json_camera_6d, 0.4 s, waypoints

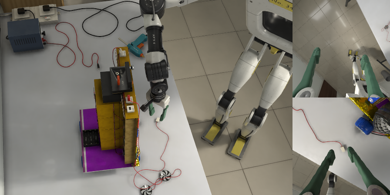R 52 81 1738, 1 58 82, -84 -44 32, 40. L 759 116 1006, -8 57 82, -85 -47 25, 124. Camera 1580, 5 -54 -84
{"right": {"position": [0.052, 0.081, 1.738], "rotation": [-0.544, 0.688, -0.480, -0.839, -0.442, 0.317], "gripper": 0.040}, "left": {"position": [0.759, 0.116, 1.006], "rotation": [-0.527, 0.676, -0.515, -0.846, -0.472, 0.246], "gripper": 0.124}}

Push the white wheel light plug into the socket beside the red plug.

{"right": {"position": [0.051, 0.093, 1.742], "rotation": [-0.350, 0.847, -0.401, -0.937, -0.319, 0.144], "gripper": 0.040}, "left": {"position": [0.760, 0.116, 1.006], "rotation": [-0.527, 0.676, -0.515, -0.846, -0.473, 0.245], "gripper": 0.124}}
